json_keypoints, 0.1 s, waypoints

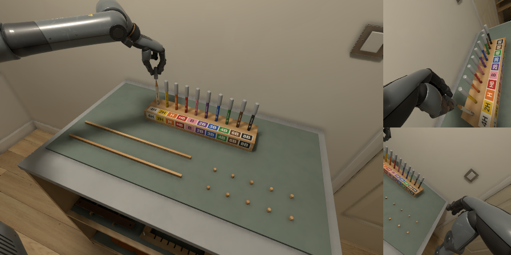R 565 -279 333, 0 1 -100, 92 38 0, 96, tips 17 -13 122, 29 106 123, 6 107 125, -18 107 121. L 631 400 209, 5 4 -100, -96 26 -4, 7, tips 16 -36 124, 25 -59 125, 6 -59 125, -13 -41 58. Base. Camera 209 -131 562, 56 46 -69, 66 -75 4
{"right": {"points": [564.7, -279.7, 452.5, 511.3, -301.2, 332.3, 618.4, -256.8, 332.7], "thumb": [16.8, -12.7, 121.9], "index": [29.1, 106.0, 123.5], "middle": [5.6, 107.0, 124.6], "ring": [-18.0, 106.8, 121.1]}, "left": {"points": [624.8, 395.7, 329.2, 618.1, 403.5, 208.9, 644.1, 396.4, 210.0], "thumb": [16.3, -35.7, 123.7], "index": [24.6, -59.2, 125.0], "middle": [5.6, -59.3, 124.9], "ring": [-13.4, -41.5, 58.4]}, "base": [0.0, 0.0, 0.000]}

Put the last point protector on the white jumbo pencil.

{"right": {"points": [564.4, -280.1, 452.6, 510.9, -301.6, 332.4, 618.1, -257.3, 332.8]}, "left": {"points": [624.8, 395.2, 312.0, 620.9, 402.6, 191.8, 640.2, 397.4, 192.6], "thumb": [17.1, -43.2, 121.5], "index": [24.6, -55.5, 124.0], "middle": [5.6, -56.4, 123.7], "ring": [-13.3, -41.5, 58.4]}}
